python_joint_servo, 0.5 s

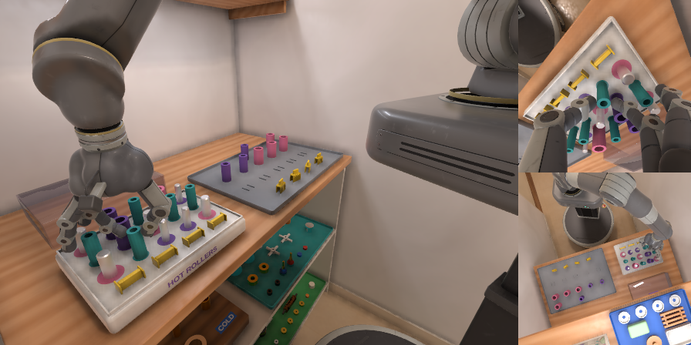R joints -52 47 19 98 -50 45 16, 343 521 109, 18 0 -98, 37 93 7, 24, tips 0 -26 176, 30 94 176, 0 21 178, -30 94 176. Torso joints 862. Base. Camera -97 494 392, 79 -44 -43, -49 -87 -2
arm.servo_j([-0.905, 0.817, 0.324, 1.710, -0.876, 0.783, 0.274])
arm.gripper.move(0.024)
arm.move_thumb(0.000, -0.026, 0.176)
arm.move_index(0.030, 0.094, 0.176)
arm.move_middle(0.000, 0.021, 0.178)
arm.move_ring(-0.030, 0.094, 0.176)
torso.move(0.862)
base.move(0.000, 0.000, 0.000)

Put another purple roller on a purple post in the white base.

arm.servo_j([-0.797, 0.710, 0.348, 1.775, -0.842, 0.813, 0.150])
arm.gripper.move(0.050)
arm.move_thumb(0.000, -0.038, 0.176)
arm.move_index(0.030, 0.119, 0.161)
arm.move_middle(0.000, 0.035, 0.178)
arm.move_ring(-0.030, 0.122, 0.159)
